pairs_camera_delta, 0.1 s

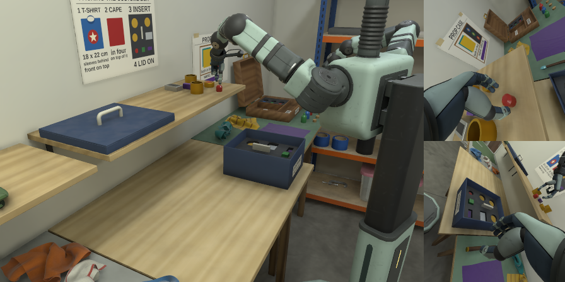R 467 -183 1493, 0 92 39, -93 14 -33, 35, tips 12 15 104, 17 63 106, 3 63 105, -11 64 102. L 31 -262 1410, 0 92 39, 12 39 -91, 44, tips 13 -11 104, 20 -68 105, 5 -67 105, -8 -34 55. Base. Camera 693, 0 -92 -39

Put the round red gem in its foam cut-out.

R: position x=+0 y=+0 z=+0 rotation rx=+0.0 ry=+0.0 rz=+0.1 thumb thumb_x=+0 thumb_y=+0 thumb_z=+0 index index_x=+0 index_y=+0 index_z=+0 middle middle_x=+0 middle_y=+0 middle_z=+0 ring ring_x=+0 ring_y=+0 ring_z=+0 | L: position x=+0 y=+6 z=+2 grip=-1 thumb thumb_x=+0 thumb_y=+0 thumb_z=+0 index index_x=+0 index_y=+0 index_z=+0 middle middle_x=+0 middle_y=+0 middle_z=+0 ring ring_x=+0 ring_y=+0 ring_z=+0 | base forward=+0 left=+0 turn_left=+0.0
